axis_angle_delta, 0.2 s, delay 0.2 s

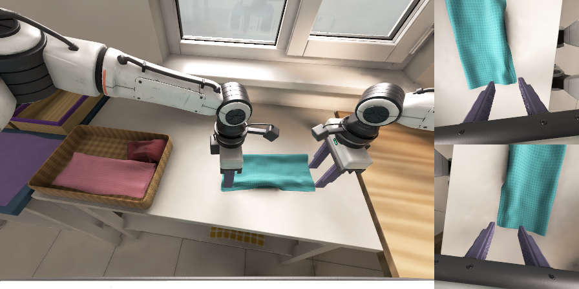R 404 -293 822, 0 0 -100, 100 -3 0, 52. L 405 -31 823, 0 -1 -100, -100 -1 0, 52. Base. Head 0 52. Camera 145 0 1297, 61 0 -79, 0 -100 0

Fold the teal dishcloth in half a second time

right position: 0.8 0.1 -0.1; rotation: 0.00 0.00 -1.00 25.7
left position: 1.6 -3.4 -0.1; rotation: -1.00 0.01 0.00 6.5; gripper: 6.9
base: 0.0 0.0 0.0
head: -0.1 0.0
